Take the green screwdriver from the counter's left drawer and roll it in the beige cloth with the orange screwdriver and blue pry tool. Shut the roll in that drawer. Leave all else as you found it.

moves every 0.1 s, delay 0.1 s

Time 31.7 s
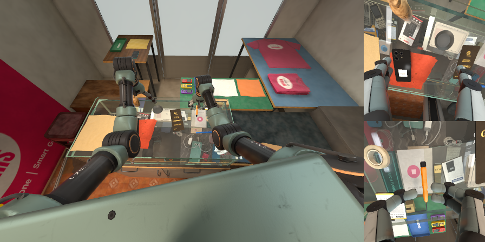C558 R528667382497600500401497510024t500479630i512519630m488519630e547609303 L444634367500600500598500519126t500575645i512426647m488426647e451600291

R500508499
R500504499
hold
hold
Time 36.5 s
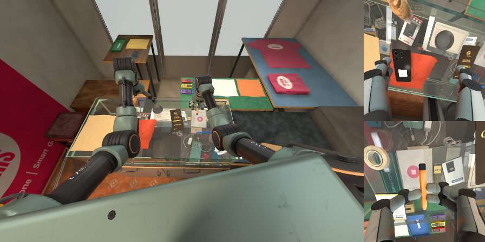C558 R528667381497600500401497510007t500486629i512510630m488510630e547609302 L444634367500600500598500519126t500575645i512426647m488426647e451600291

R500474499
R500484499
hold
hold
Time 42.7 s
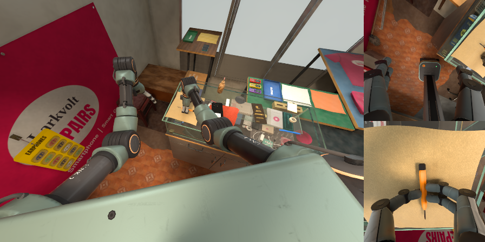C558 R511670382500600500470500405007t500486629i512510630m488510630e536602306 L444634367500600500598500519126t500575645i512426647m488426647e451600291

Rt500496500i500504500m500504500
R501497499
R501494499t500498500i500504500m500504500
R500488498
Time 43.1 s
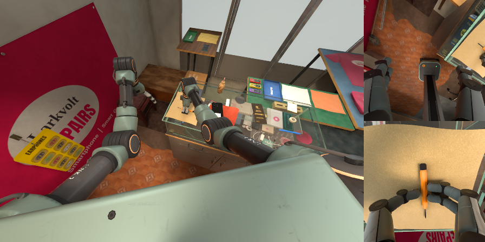C558 R511671382500600500470500405014t500483629i512514631m488513630e536602306 L444634367500600500598500519126t500575645i512426647m488426647e451600291

R500482498m500502500
R500480498
R500482498
R500488498
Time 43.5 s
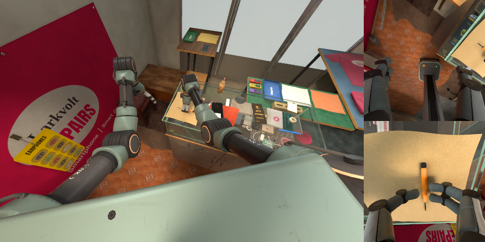C558 R511665382500600500470500405017t500482629i512516631m488516630e535603305 L444634367500600500598500519126t500575645i512426647m488426647e451600291

hold
hold
hold
hold
hold
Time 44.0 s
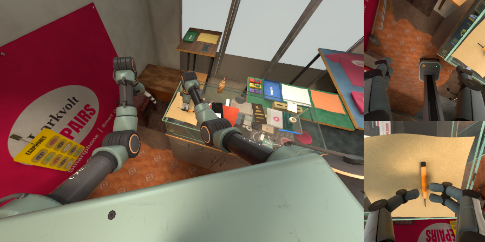C558 R511662382500600500470500405017t500482629i512516631m488516630e535603305 L444634367500600500598500519126t500575645i512426647m488426647e451600291

R501499499
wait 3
R515493496501508499500t500498500i500502500m500502500
R531488492501517499500
R545485489501525499500i500502500m500502500
R552484488501529499500
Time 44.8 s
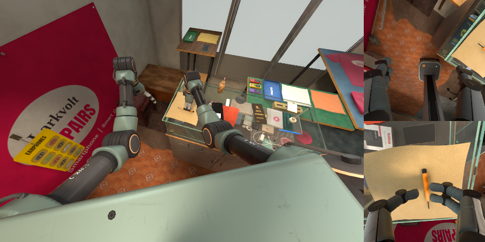C558 R517660381501600501459501409019t500481629i512517631m488517630e539606303 L444634367500600500598500519126t500575645i512426647m488426647e451600291

R556486487501531499500
R558488486501532498500
R557491486502532498500
R557493485502532498500 L500499499
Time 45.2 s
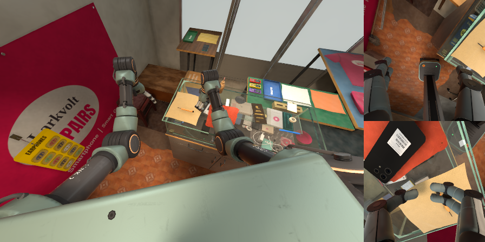C558 R537655377503600502428503431021t500480629i512518631m488518631e552614298 L444634367500600500598500519126t500575645i512426647m488426647e451600291

R557495484502531497500
R557496485502531497500
R557497484501532498500
R558498484501532498500
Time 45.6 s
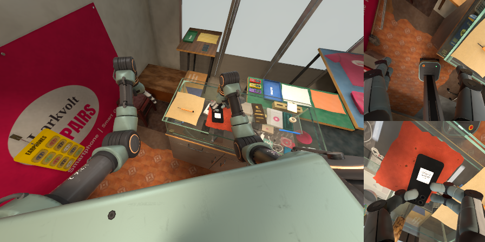C558 R561652371507600503405508470021t500480629i512518631m488518631e572616293 L444634367500600500598500519126t500575645i512426647m488426647e451600291

R559499484501532497500
R557499484501531498500
R556500484501532498500
R557500483501533499500
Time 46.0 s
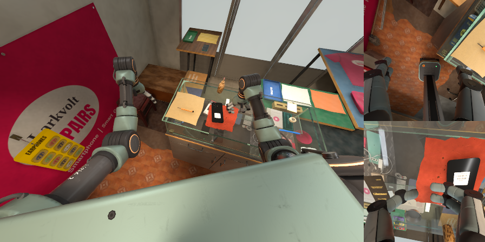C558 R589652364511599500403511522021t500480629i512518631m488518631e594612287 L444634367500600500598500519126t500575645i512426647m488426647e450600291

R556500483501532499500
R556499483501532500500
R555499483501531500500
R556499482501532501500
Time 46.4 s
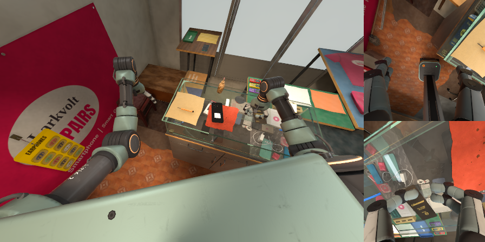C558 R613653357511599496424512564021t500480629i512518631m488518631e613601280 L444634367500600500598500519126t500575645i512426647m488426647e450600291

R556499482501532501500
R554499482502531501500
R554499481503531502500
R553499481503532502500
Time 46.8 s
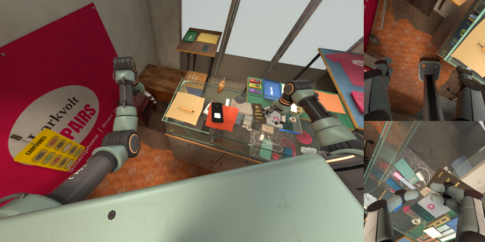C558 R637653351507599493461509592021t500480629i512518631m488518631e626587275 L444634367500600500598500519126t500575645i512426647m488426647e450600291

R553499481504532501500
R551499481505530501500
R543499484505525501500
R533499486504520501500
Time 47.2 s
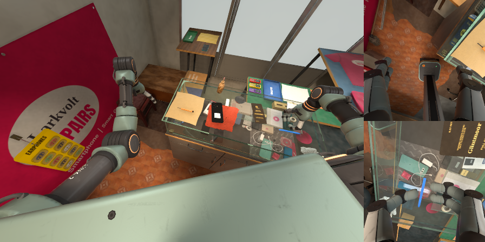C558 R657653344502600496501504600021t500480629i512518631m488518631e632576272 L444634367500600500598500519126t500575645i512426647m488426647e450600291

R518498491502512500500
hold
hold
hold
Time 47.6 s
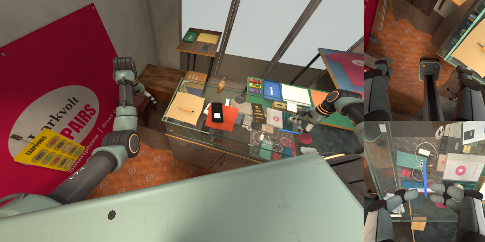C558 R669653340500600500526500597021t500480629i512518631m488518631e633573272 L444634367500600500598500519126t500575645i512426647m488426647e450600291

R498499498
hold
R500504497501500500500
R503513497502500500500
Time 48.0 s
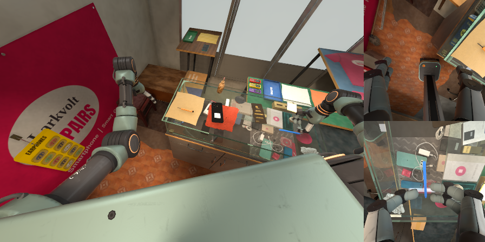C558 R669653340500600500525500597021t500480629i512518631m488518631e633574272 L444634367500600500598500519126t500575645i512426647m488426647e450600291

R504522497502501499500
R504527497502501499500
R503525498
R501521498
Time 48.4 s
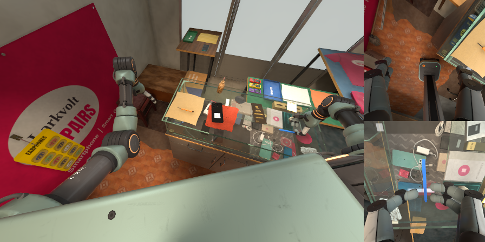C558 R671662340501600502526498597021t500480629i512518631m488518631e630580274 L444634367500600500598500519126t500575645i512426647m488426647e450600291

R500516498
R499512498
R499507498
hold
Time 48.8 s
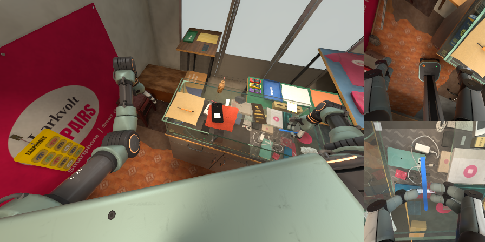C558 R672670340501600503526497596021t500480629i512518631m488518631e625586278 L444634367500600500598500519126t500575645i512426647m488426647e450600291

R499499498
hold
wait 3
R497497498
hold
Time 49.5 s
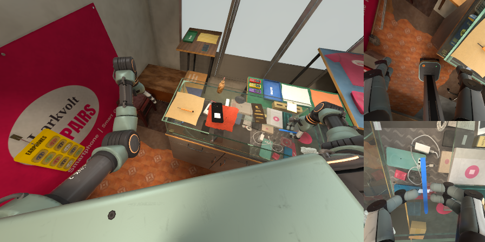C558 R672671340501600503526497596021t500480629i512518631m488518631e625587278 L444634367500600500598500519126t500575645i512426647m488426647e450600291

hold
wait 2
R499499498
R499500498
R498501498
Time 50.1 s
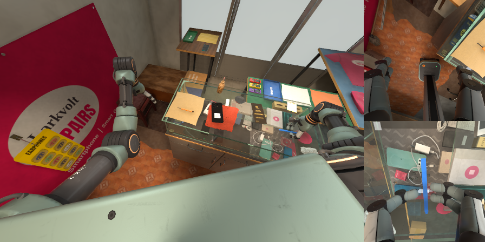C558 R671671340501600503526497597021t500480629i512518631m488518631e625586278 L444634367500600500598500519126t500575645i512426647m488426647e450600291

R498501498t500505501i500496500m500496500
Rt500506501i500495500m500495500
Ri500495500
R499500499i500495500m500495500
